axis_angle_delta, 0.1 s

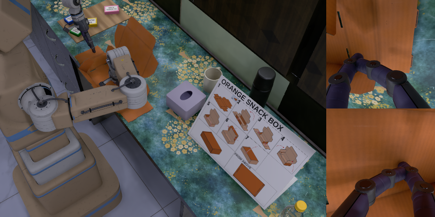R 391 -52 814, 9 38 -92, -5 92 38, 0, tips 0 27 136, 0 34 156. L 395 194 865, 4 -29 -96, 0 96 -29, 0, tips 0 -26 136, 0 -34 156. Base. Camera -32 -1018 2006, 35 49 -80, 81 -58 0

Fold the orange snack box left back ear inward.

right position: -0.1 -0.3 -1.1; rotation: -1.00 0.07 -0.02 2.1; thumb: 0.0 0.6 -0.4; index: 0.0 -3.4 -0.7
left position: 4.6 2.5 -0.4; rotation: 0.75 -0.66 0.05 0.7; thumb: 0.0 -0.6 -0.6; index: 0.0 1.3 -0.1
base: 0.0 0.0 0.0
